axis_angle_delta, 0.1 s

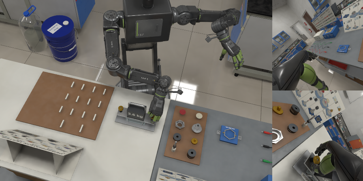R 597 -35 100, -6 -27 -96, 98 -21 0, 36, tips 15 21 124, 24 72 126, 7 72 125, -10 41 64, -22 40 58. L 400 421 270, 22 13 -97, -83 -49 -26, 96, tips 15 12 123, 21 -106 124, 4 -106 125, -13 -107 122, -28 -104 102. Base. Camera 1348 -259 1510, -55 9 -83, 13 99 2

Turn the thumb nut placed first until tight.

right position: -0.1 -0.2 0.0; rotation: 0.05 0.02 1.00 9.5; gripper: 3.6; thumb: 0.0 0.0 0.0; index: 0.0 0.0 0.0; middle: 0.0 0.0 0.0; ring: 0.0 0.0 0.2; little: 0.1 0.0 0.1
base: 0.0 0.0 0.0
